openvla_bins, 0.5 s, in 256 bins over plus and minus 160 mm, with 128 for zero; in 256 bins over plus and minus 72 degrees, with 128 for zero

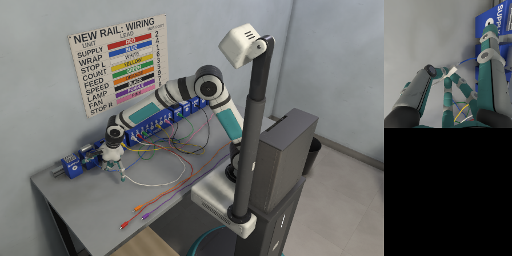R -377 171 1290, -32 71 63, 27 -57 77, 9, tips 0 -11 146, 99 -32 141, 7 11 147, -7 10 146, -89 -29 145. Base. Camera 969, 1 -82 -57

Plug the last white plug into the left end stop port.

134 97 199 124 149 161 0 128 128 128 128 128 128 128 128 128 128 128 128 128 128 128 128 128 128
